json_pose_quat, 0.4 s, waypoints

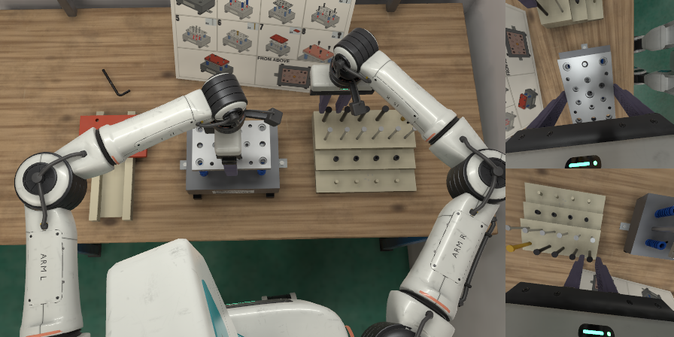R 549 -276 133, 0 0 -100, 10 100 0, 27. L 471 -38 170, 0 0 -100, -100 9 0, 110. Base. Camera 178 -46 1104, 25 -3 -97, -12 -99 1
{"right": {"position": [0.549, -0.276, 0.133], "rotation": [0.001, -0.049, -0.999, 0.001], "gripper": 0.027}, "left": {"position": [0.471, -0.038, 0.170], "rotation": [0.002, 0.673, -0.739, 0.000], "gripper": 0.110}, "base": [0.000, 0.000, 0.000]}

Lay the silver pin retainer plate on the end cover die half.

{"right": {"position": [0.548, -0.276, 0.134]}, "left": {"position": [0.471, -0.037, 0.165], "rotation": [-0.004, 0.673, -0.739, 0.000], "gripper": 0.097}}
